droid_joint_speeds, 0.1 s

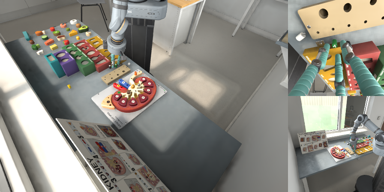R joints -69 99 57 108 -50 29 104, 366 -96 23, -20 -22 -96, 97 -20 -15, 33. Torso joints 812. Base. Camera 1079 135 653, -60 -2 -80, -10 99 4

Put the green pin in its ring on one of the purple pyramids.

[-0.02, -0.02, 0.04, -0.03, 0.00, 0.00, 0.04, 0.84, 0.000, 0.000, 0.000, 0.00]
